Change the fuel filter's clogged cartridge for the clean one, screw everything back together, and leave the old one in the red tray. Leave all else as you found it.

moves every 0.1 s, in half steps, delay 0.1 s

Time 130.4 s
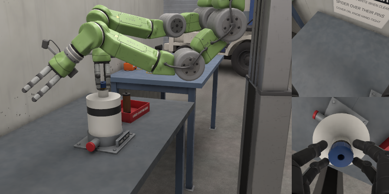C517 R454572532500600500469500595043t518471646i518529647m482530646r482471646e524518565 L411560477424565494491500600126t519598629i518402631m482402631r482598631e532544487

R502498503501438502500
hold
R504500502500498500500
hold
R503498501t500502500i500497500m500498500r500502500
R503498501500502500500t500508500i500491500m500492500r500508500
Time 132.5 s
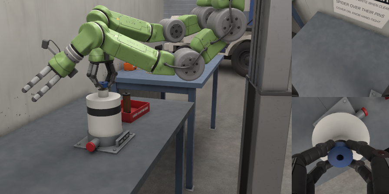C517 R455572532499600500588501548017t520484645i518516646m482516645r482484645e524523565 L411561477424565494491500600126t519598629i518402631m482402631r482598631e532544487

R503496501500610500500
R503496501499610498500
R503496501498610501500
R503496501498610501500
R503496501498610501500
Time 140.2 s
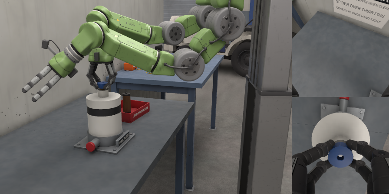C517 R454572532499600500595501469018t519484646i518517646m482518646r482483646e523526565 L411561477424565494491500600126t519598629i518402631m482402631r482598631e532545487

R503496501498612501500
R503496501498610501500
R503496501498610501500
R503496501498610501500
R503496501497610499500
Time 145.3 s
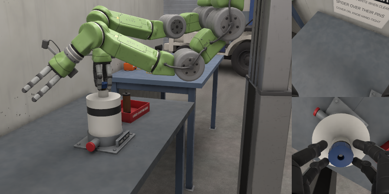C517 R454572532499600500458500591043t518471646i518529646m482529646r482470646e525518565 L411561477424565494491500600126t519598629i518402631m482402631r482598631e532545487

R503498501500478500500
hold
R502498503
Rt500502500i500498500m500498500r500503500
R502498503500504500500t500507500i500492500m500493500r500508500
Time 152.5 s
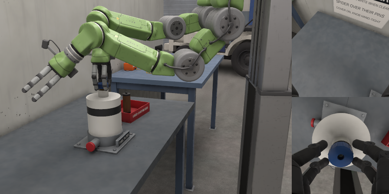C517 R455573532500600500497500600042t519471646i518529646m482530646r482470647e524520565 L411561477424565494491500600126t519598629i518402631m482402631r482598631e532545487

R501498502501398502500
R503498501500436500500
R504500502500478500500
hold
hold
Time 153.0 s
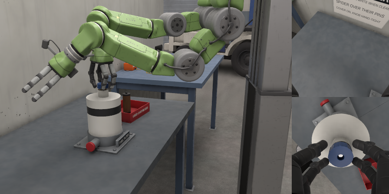C517 R455573532499600500433499574042t519471646i518529646m482530646r482470647e525517565 L411561477424565494491500600126t519598629i518402631m482402631r482598631e532545487

hold
hold
hold
R503496501
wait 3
R502498503500502500500t500505500i500495500m500495500r500506500e497488499 Le497502499
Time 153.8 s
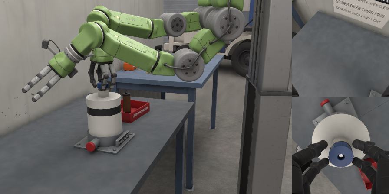C517 R455572532499600500434499575042t519471646i518529646m482530646r482470647e525517565 L411561477424565494491500600126t519598629i518402631m482402631r482598631e532545487

R502498503500504500500t500510500i500490500m500489500r500511500
R504498502500504500500t500511500i500489500m500488500r500512500
R504500502500504500500t500503499i500495499m500494499r500507498
R503498501500504500500t500514494i500478491m500478491r500523490
R503498501500512500500t500525488i500463480m500464480r500536480
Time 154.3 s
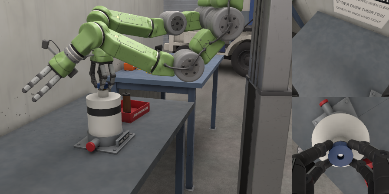C517 R455572532499600500436499577024t519480646i518520646m482520647r482481647e525516565 L411561477424565494491500600126t519598629i518402631m482402631r482598631e531545487

R503498501498548501500
R503496501498586501500r500532483
R503496501500602500500t499525487i500463478m500463478r500536479
R503496501500606500500t499528484i500459474m500460474r500539475
R503496501498606501500t499531482i500456470m500457470r500542471
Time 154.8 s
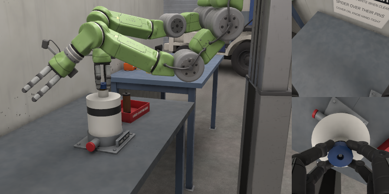C517 R455573532500600500485500599017t520484645i518517645m482516645r482485645e525518565 L411561477424565494491500600126t519598629i518402631m482402631r482598631e532545487

R501496502498606501500t499530482m500458471r500541472
R501496502500606500500t498529483i500457471m500458472r500540473
R501496502500606500500i500458472m500459472
R501496502498606501500
R504496502498606501500t499529484m500459473r500539475
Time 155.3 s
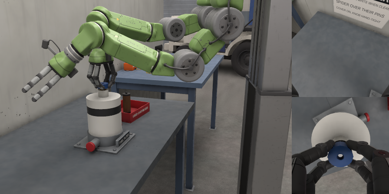C517 R455573532500600500576500565016t519484644i518516645m482516645r482485644e524522565 L411561477424565494491500600126t519598629i518402631m482402631r482598631e532545487

R504496502498606501500
R504496502500606500500
R504496502500606500500
R504496502498606501500t498528484i500459473m500460474
R504496502498606501500
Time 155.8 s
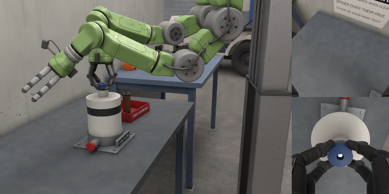C517 R454573532499600500596501471016t520484644i518516645m482515645r482485645e524526565 L411561477424565494491500600126t519598629i518402631m482402631r482598631e532545487

R504496502498604501500
R504496502500600500500
R504496502500594500500
R504496502498584501500
R504496502498576501500
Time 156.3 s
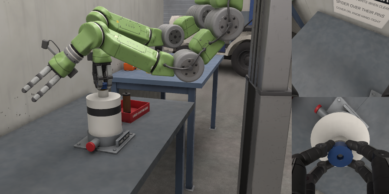C517 R454573532499600500532501405016t519484644i518516645m482516645r482485645e523529564 L411561477424565494491500600126t519598629i518402631m482402631r482598631e532545487

R504496502498570501500
R504496502500564500500
R506496501500558500500i501459473m501459473r501539475
R504496500498550501500
R504496500498538501500
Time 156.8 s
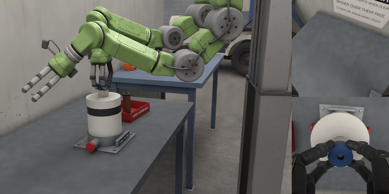C517 R454573532499600500470500405017t519484644i518516645m482516645r482485645e523530564 L411561477424565494491500600126t519598629i518402631m482402631r482598631e532545487

R506496501500524500500
R504496500500518500500t499530483m501458472r501539475
R503498501500500500500
hold
hold
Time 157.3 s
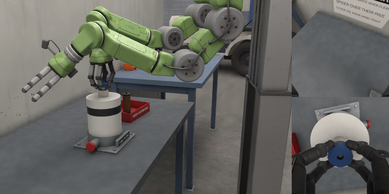C517 R454573532500600500454500411016t519484644i518516645m482516645r482485645e522531564 L411561477424565494491500600126t519598629i518402631m482402631r482598631e532545487

Ri501458472m501459472r501539475
hold
hold
R504498502500508500500
R504498502500518500500t499529483m501459472r501539475
R504498502500520500500m501459472r501539475
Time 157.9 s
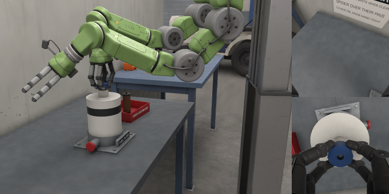C517 R454573532500600500452500412017t519484645i518516645m482516645r482485645e522530564 L411561477424565494491500600126t519598629i518402631m482402631r482598631e532545487

R503498501500518500500
R503498501498514501500t499530483i501459472m501458471r501539475
Rt499531482i501458472m501458471r501540474
hold
hold
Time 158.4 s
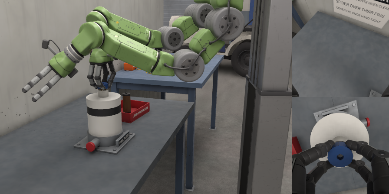C517 R454573532500600499445499417017t519483645i518516645m482516645r482485644e522531564 L411561477424565494491500600126t519598629i518402631m482402631r482598631e532545487

Rt499520491i501472486m501472485r501526487
Rt500504499i500495499m500494499r500505499
Rt500499500i500501500m500501500r500499500
R504498502501504502500t500499500m500501500
Rt500499499i500501499m500501499r500499499
R503498501500502500500t500498500i500502500m500501500r500498500
Rt500492500i500509500m500508500r500490500
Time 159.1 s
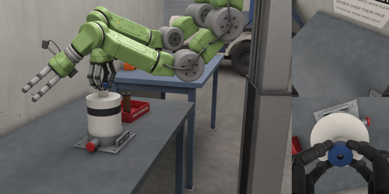C517 R454573532499600500444499417022t519480645i518518645m482519646r482483645e523531564 L411561477424565494491500600126t519598629i518402631m482402631r482598631e531545487

R504498502t499483501i500518501m500517501r500481501
R504498502500500500500t499484501i500521501m500515501r500478501
R504498502t500492501i500511501r500488501
Ri500503500r500497500
Ri500498500r500502500
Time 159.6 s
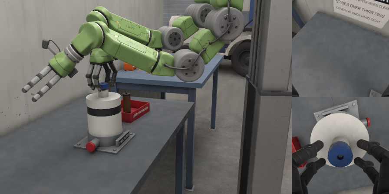C517 R455573532499600500444500417059t518463646i518538646m482535647r482462646e522531564 L411560477424565494491500600126t519598629i518402631m482402631r482598631e532545487

R501496502t500497500i500502500m500505500r500498500
R501478502t500491500i500508500m500510500r500492500
R502458503t500486500i500514500m500515500r500486500
R502440515500500504500t500487500i500513500m500513500r500487500
R502432532502498511500
R498452560506496520500i500504500r500496500e529490527 Le497502499
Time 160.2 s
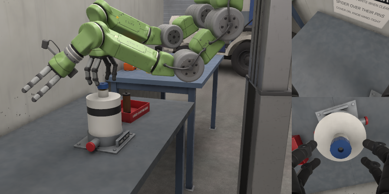C517 R454565533498600500444499417083t519450646i518549647m482549647r482451646e522528564 L411561477424565494491500600126t519598629i518402631m482402631r482598631e532545487

R494482584508494528500e545520538
R493500597510494531500e551542543
R493508597511494533500 Le497496502
R492508595511494533500
R492508595511494533500
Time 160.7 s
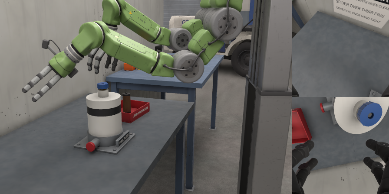C517 R451559555472596506450491414090t519447646i518553647m482552647r482447646e534534574 L411560477424565494491500600126t519598629i518402631m482402631r482598631e531546487

R492508595513494532500
R491508594513494532500
R492508595513496532500
R493508594513496535500
R493508590513496532500
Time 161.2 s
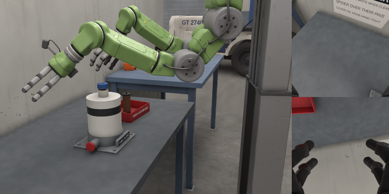C517 R447561581445582513459487410090t519447646i518553647m482552647r482447646e550546584 L411560477424565494491500600126t519598629i518402631m482402631r482598631e531546487

R494506584512496530500
R495506567511496524500
R496504545508498516500
R498502523504500510500
hold
